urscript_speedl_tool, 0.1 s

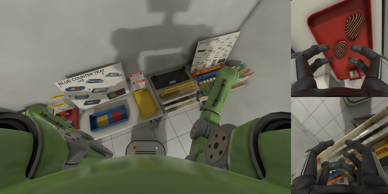R 400 653 332, 0 100 0, -96 0 26, 26, tips 18 -21 146, 18 22 146, -18 17 145, -18 22 97. L -568 776 171, 1 100 -2, -100 2 3, 48, tips 18 33 134, 18 -31 131, -18 -31 132, -18 31 132. Base. Head 0 62. Camera 814, 0 88 47, 100 0 0

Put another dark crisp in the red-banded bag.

speedl(in_tool([0.000, 0.000, 0.000, 0.00, 0.00, 0.00]), a=5) # right
rq_move(201) # right
set_thumb([0.000, 0.000, 0.000]) # right
set_index([0.000, 0.000, 0.000]) # right
set_middle([0.000, 0.000, 0.000]) # right
set_ring([0.000, 0.000, 0.000]) # right
speedl(in_tool([-0.002, 0.005, 0.005, -0.02, -0.03, 0.11]), a=5) # left
rq_move(166) # left
set_thumb([0.000, 0.025, 0.010]) # left
set_index([0.000, -0.047, 0.009]) # left
set_middle([0.000, -0.047, 0.012]) # left
set_ring([0.000, 0.047, 0.009]) # left
set_base([0.000, 0.000, 0.00])
set_head([0.00, 0.00])
